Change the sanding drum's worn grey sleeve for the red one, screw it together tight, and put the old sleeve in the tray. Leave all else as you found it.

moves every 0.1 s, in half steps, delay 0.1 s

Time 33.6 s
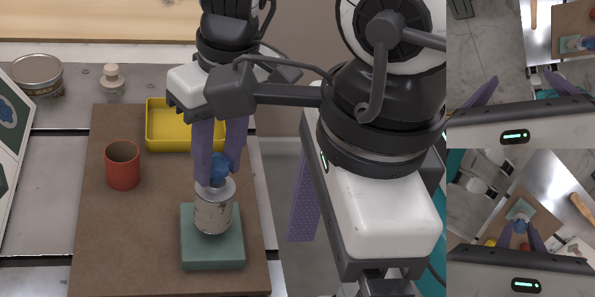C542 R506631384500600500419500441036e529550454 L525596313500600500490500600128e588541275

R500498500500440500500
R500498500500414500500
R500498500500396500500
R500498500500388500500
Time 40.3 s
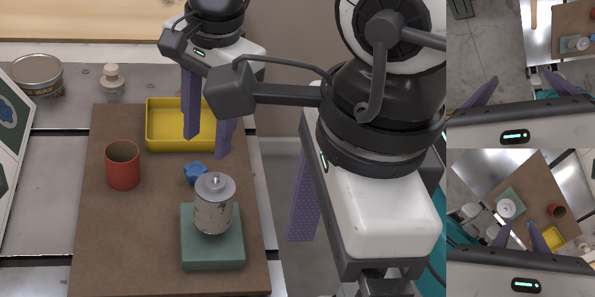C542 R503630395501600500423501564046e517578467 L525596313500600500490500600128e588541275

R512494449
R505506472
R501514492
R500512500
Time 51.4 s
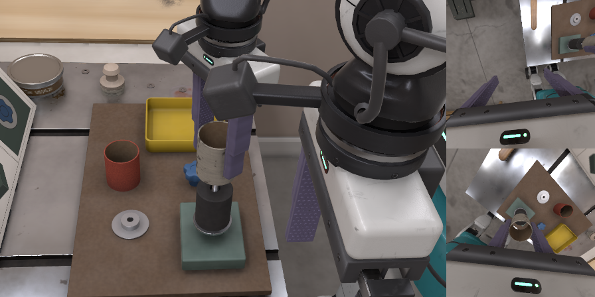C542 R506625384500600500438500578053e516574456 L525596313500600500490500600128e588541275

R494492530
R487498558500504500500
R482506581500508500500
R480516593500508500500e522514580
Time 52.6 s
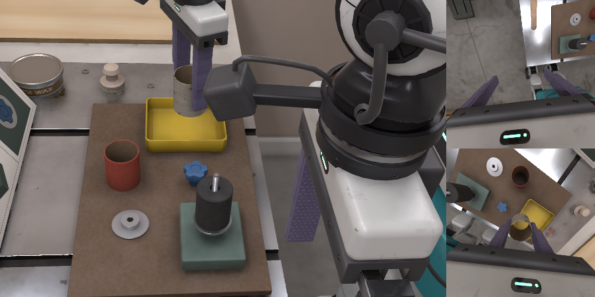C542 R494638434501600500453500588053e531586496 L525596313500600500490500600128e588541274

R489562549500506500500
R495550528
R497532512
R499516502
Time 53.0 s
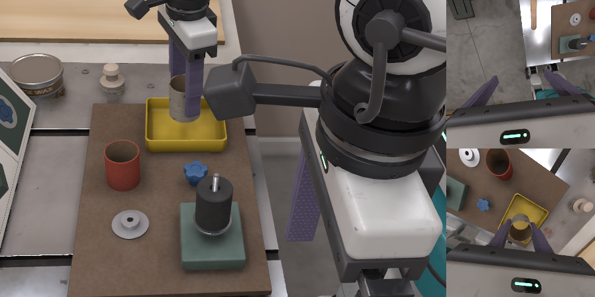C542 R492651444501600500456500590053e537592503 L525596313500600500490500600128e588541274

hold
hold
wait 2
R499510502
R501522503
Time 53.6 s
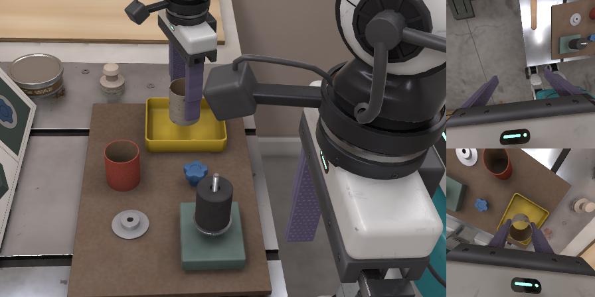C542 R492652444501600500456500590053e537593503 L525596313500600500490500600128e588541274

R503532503
R503534503
R501528503e505500504
R499518502e503500503
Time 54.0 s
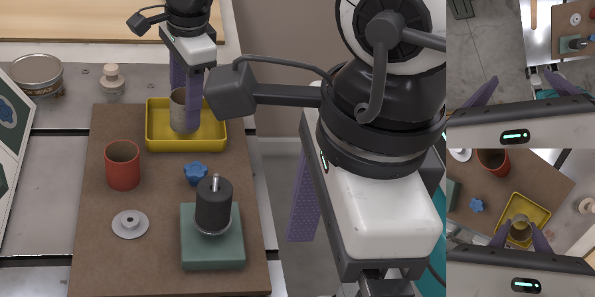C542 R492658445501600500456500590053e538596504 L525596313500600500490500600128e588541275

R500508500e500504500
Re500502500
R500500500
R500500500500500500500
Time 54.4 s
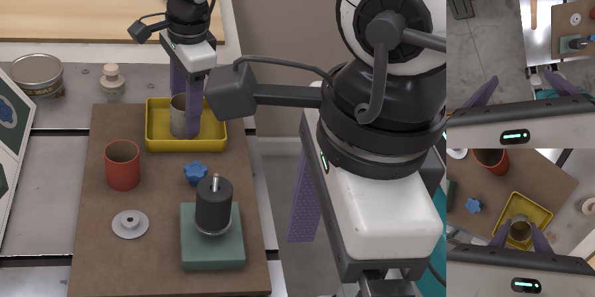C542 R492660445500600500456500590053e538596504 L525597313500600500490500600128e588541274

R500500500500500500516
hold
hold
hold
hold
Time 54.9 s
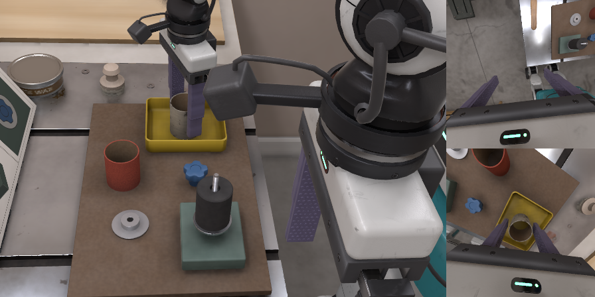C542 R492660445500600500456500590069e538596504 L525596313500600500490500600128e588541274

hold
R500486500
R500466500
R500444500
R498432499500500500505
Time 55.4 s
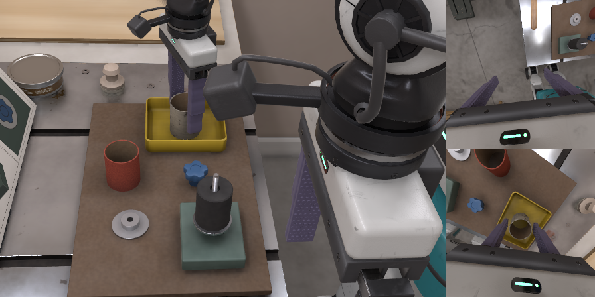C542 R492657445500600500456500590069e538594504 L525596313500600500490500600128e588541274

R495440491
R487456480
R470474458
R453484436
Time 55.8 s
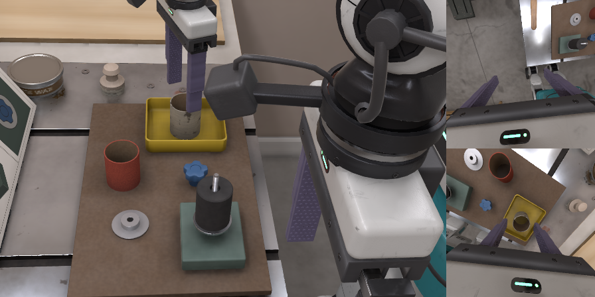C542 R491644443500600500456500590074e536590501 L525596313500600500490500600128e588541274

R445490424e444484430
R444496421501500503500e447482423
R442502420
R443508423
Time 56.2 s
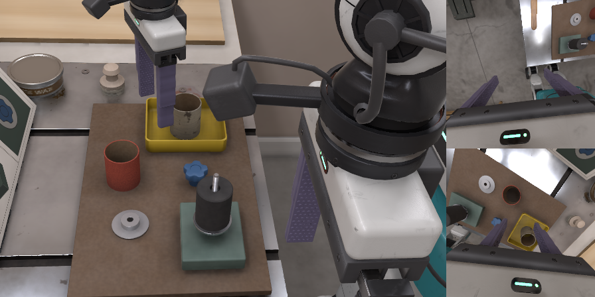C542 R480642427501600501456500590074e524587486 L525597313500600500490500600128e588541275

R456514439
R469518459
R484520481
R494518493
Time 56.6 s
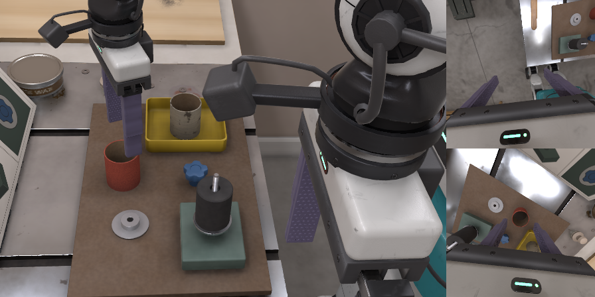C542 R470644413500600501456499590074e516587470 L525596313500600500490500600128e588541275

R498510499
R499504502
hold
hold
